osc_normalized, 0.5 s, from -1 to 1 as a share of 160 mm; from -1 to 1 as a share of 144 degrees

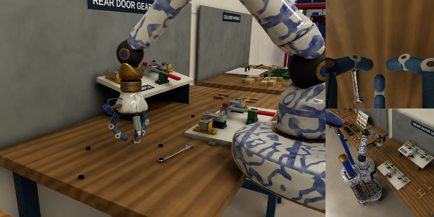R 484 197 67, 0 0 -100, 83 -55 0, 23, tips 0 -20 133, 17 10 132, -17 10 133. Base. Camera -4 796 376, 52 -81 -26, -84 -54 0

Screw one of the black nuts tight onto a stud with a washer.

[-0.022, -0.524, -0.118, 0.000, -0.004, 0.263, 0.67, 0.000, 0.000, 0.000, 0.000, 0.000, 0.000, 0.000, 0.000, 0.000, 0.000, 0.000, 0.000]
